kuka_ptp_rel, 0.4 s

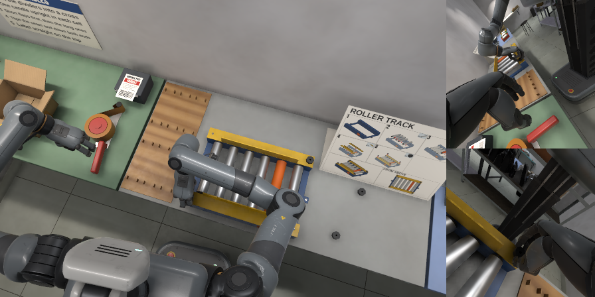R joints 54 31 -65 108 99 -100 -94, 353 0 88, 0 -1 -100, -100 0 0, 19, tips 17 31 123, 25 66 124, 6 66 124, -14 43 56. L joints -15 83 18 114 121 -84 -73, 400 382 210, 1 0 -100, 0 100 0, 43, tips 17 -17 124, 26 -76 125, 6 -76 125, -13 -40 66. Torso joints 691. Base. Camera 121 -177 1221, 35 8 -93, 21 -98 -1

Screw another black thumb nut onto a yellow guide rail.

R: PTP_REL {A1 -2.60, A2 2.47, A3 1.61, A4 2.02, A5 -0.81, A6 4.29, A7 6.56}
R: GRIP(3.7)
L: PTP_REL {A1 -0.15, A2 0.00, A3 0.18, A4 0.16, A5 -0.01, A6 0.02, A7 0.10}
L: GRIP(42.9)
